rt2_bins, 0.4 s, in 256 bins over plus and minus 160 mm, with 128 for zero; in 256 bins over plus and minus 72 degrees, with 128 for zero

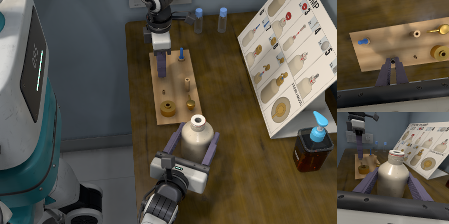R 455 85 71, 45 87 -17, 89 -46 -1, 79. L 385 361 35, 0 0 -100, 0 -100 0, 13. Base. Camera 326 -552 926, 5 64 -76, 99 -11 -2

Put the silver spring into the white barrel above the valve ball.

0 128 128 128 128 128 128 110 133 105 158 128 128 128 235 128 128 128
